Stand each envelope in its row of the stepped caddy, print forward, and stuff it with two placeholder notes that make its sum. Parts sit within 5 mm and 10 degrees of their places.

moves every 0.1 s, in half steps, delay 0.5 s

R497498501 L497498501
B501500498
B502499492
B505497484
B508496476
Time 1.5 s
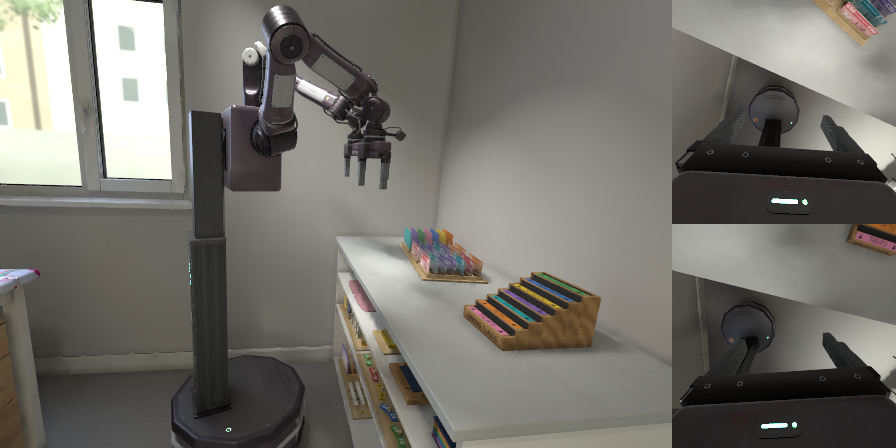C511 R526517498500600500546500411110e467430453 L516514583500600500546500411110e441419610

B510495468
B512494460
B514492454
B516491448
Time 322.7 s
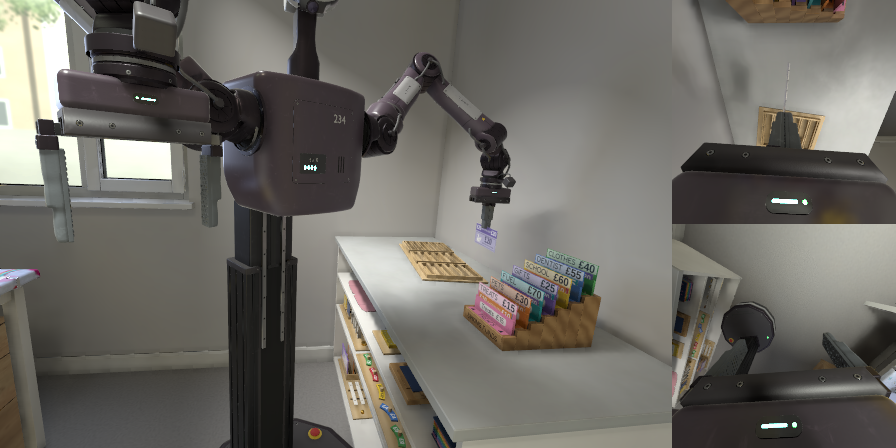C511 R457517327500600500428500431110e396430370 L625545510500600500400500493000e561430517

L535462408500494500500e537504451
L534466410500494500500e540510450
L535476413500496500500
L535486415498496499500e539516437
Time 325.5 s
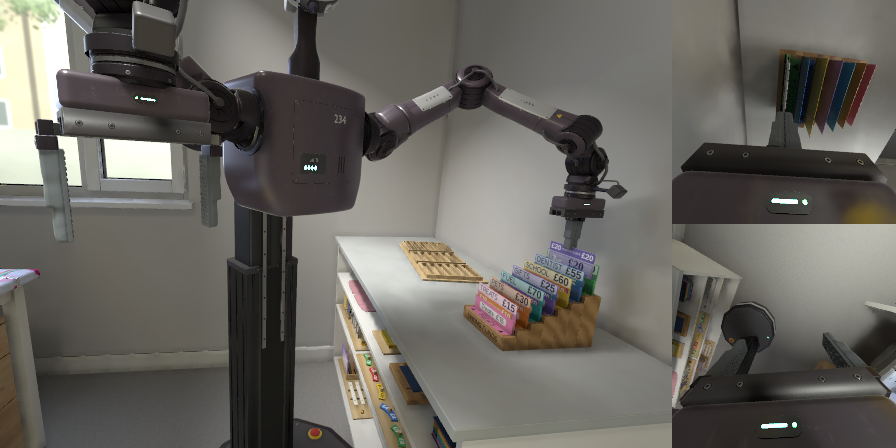C511 R457517327500600500428500431110e396430371 L651548457500600500401500484000e588446490

hold
hold
L497498501500500500520
hold
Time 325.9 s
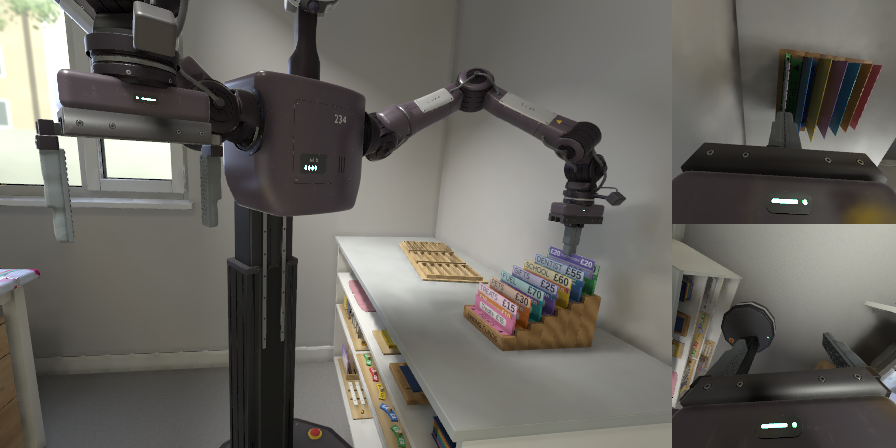C511 R457517327500600500428500431110e396430371 L651551457500600500401500484000e589447490

hold
hold
hold
hold
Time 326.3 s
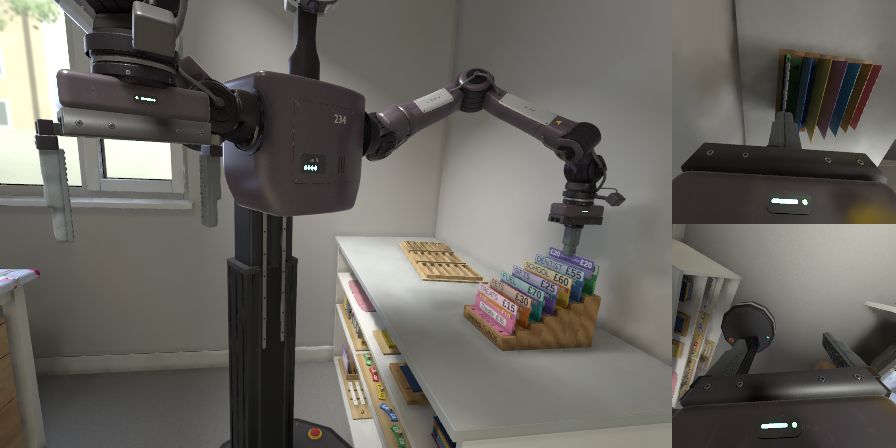C511 R457517327500600500428500431110e396430371 L651551457500600500401500484000e589447490

hold
hold
hold
hold
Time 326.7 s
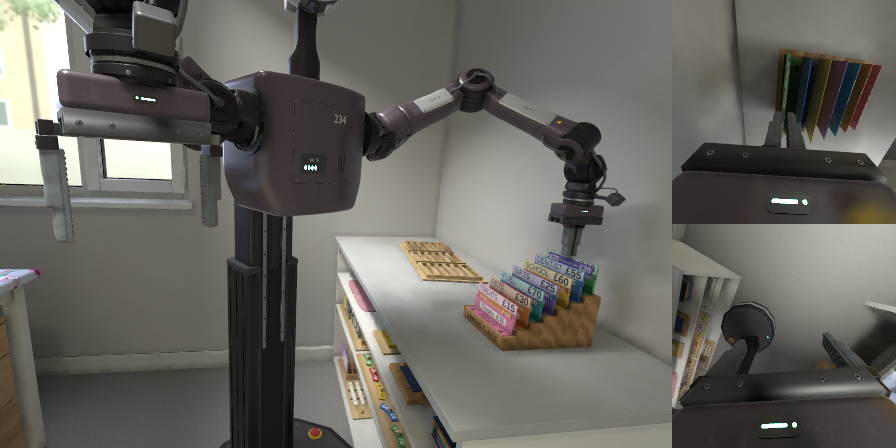C511 R457517327500600500428500431110e396430371 L651551457500600500401500484014e589447490

L496498503
hold
hold
hold
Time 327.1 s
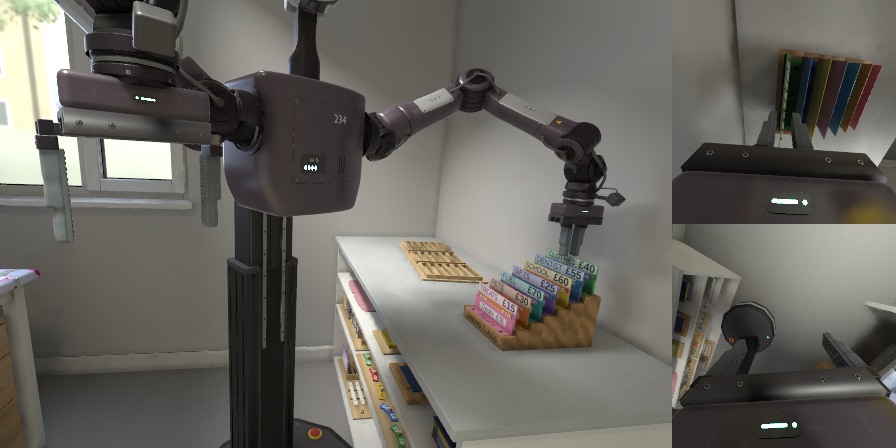C511 R457517327500600500428500431110e396430371 L651551457500600500401500484020e589447490

L497486501
L494474499
L480472495500498500500
L467476491500494500500
L456480485499484497500
L447484481500474496540
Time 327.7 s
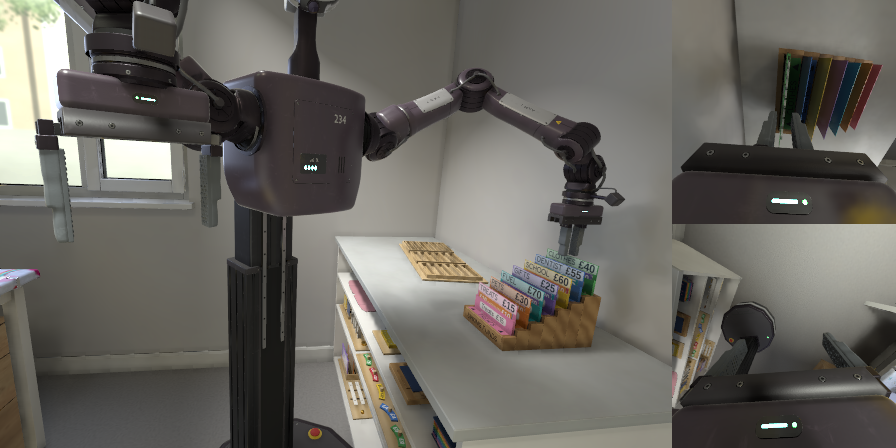C511 R457517327500600500428500431110e396430371 L651551458500600500401500484020e589447490

L430484475500468496540
L416484471497466496540
L413484469497466496540
L411484468500464496540
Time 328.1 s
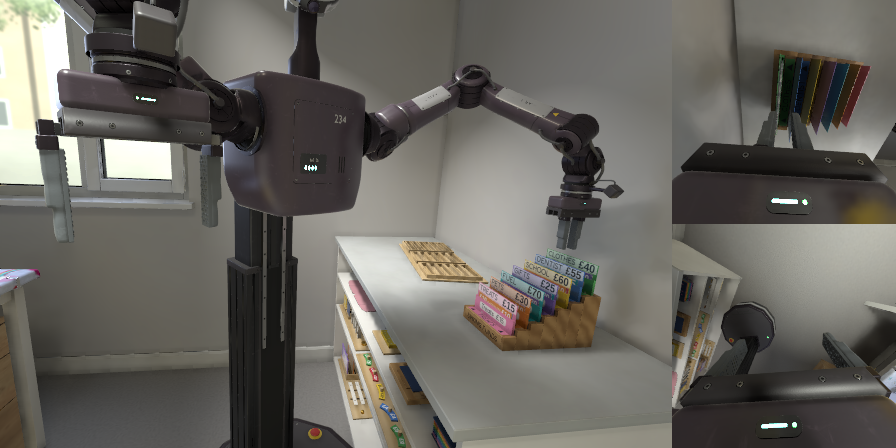C511 R457517327500600500428500431110e396430371 L648546456500600500402500482020e587444493

L411484468500464496540
L411484468497466496540e490492506
L412484471497466496540
L416484473499466497540
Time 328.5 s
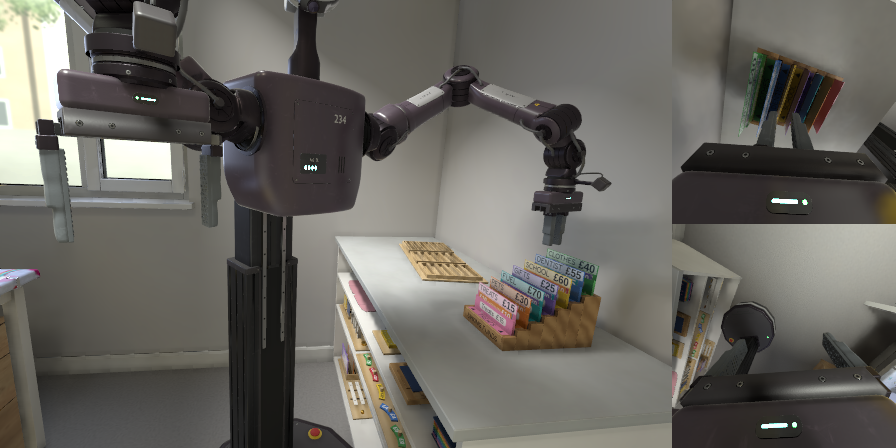C511 R457517327500600500428500431110e396430371 L633543451504600500408503460020e583443502

L429486477499470497540
L442490481498476499540
L462494486498484499529
L477496493500492500500
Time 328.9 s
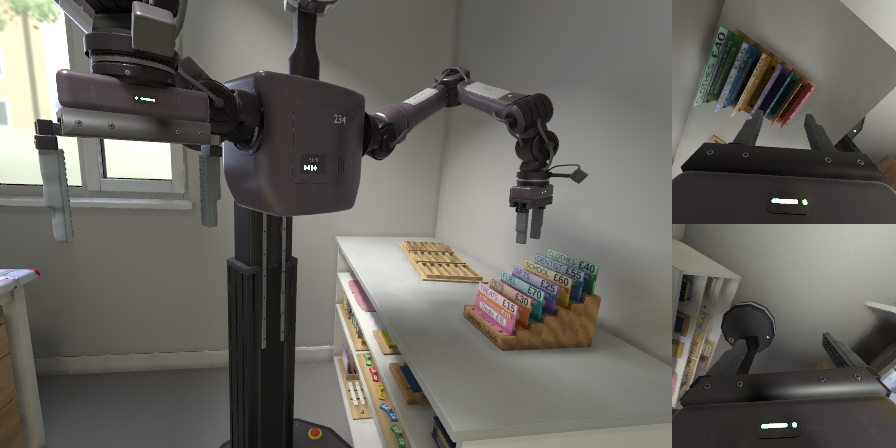C511 R457517327500600500428500431110e396430371 L612539442508600500424506435060e580441506

L489498499500496500500
hold
hold
hold
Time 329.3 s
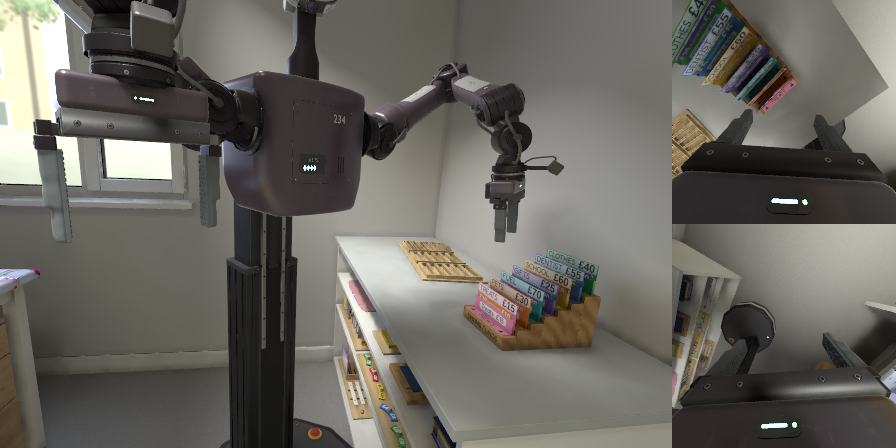C511 R457517327500600500428500431110e396430371 L597537437510599501439507421103e579439504

hold
hold
hold
L499500502
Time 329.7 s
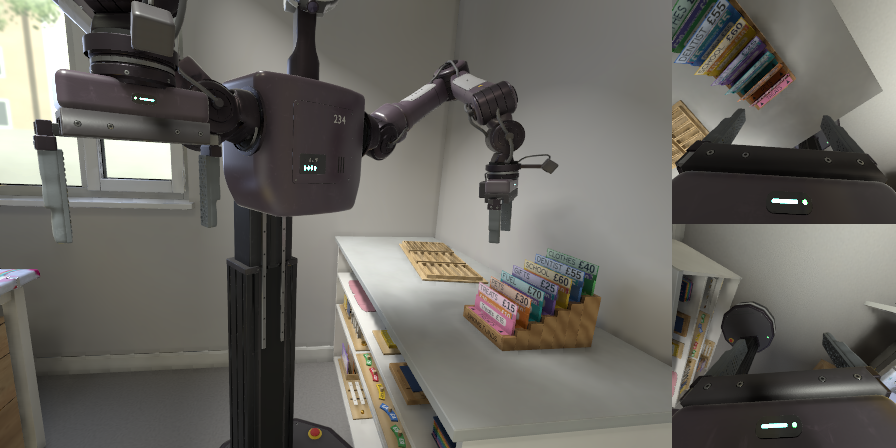C511 R457517327500600500428500431110e396430371 L595536436511599502442508419110e579439503

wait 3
L509502500497506501460
L522508500497514501460
L538514496496524500460
L549520495494530499500
L554520493492532498460
L552520494492534498460
